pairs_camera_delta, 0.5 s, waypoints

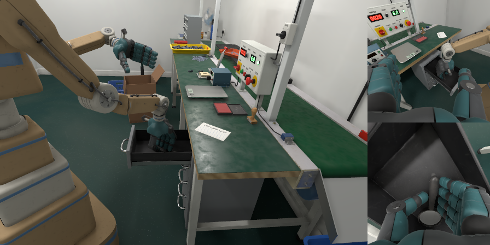R -130 135 1112, -5 86 50, 56 -39 73, 27, tips 0 -15 176, 43 37 183, 14 37 183, -14 37 183, -43 37 183. L -234 -315 1123, 72 66 -21, -61 47 -64, 156, tips 0 97 180, 43 -93 183, 14 -93 183, -14 -93 183, -43 -93 183. Camera 715, 5 -86 -51

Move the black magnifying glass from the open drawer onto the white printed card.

R: position x=-4 y=+1 z=-1 rotation rx=-0.2 ry=-2.9 rz=-1.1 grip=-2 thumb thumb_x=+0 thumb_y=-1 thumb_z=+1 index index_x=+0 index_y=-8 index_z=+0 middle middle_x=+0 middle_y=-8 middle_z=+0 ring ring_x=+0 ring_y=-8 ring_z=+0 little little_x=+0 little_y=-8 little_z=+0 | L: position x=+0 y=+0 z=+1 rotation rx=+0.0 ry=+0.0 rz=+0.0
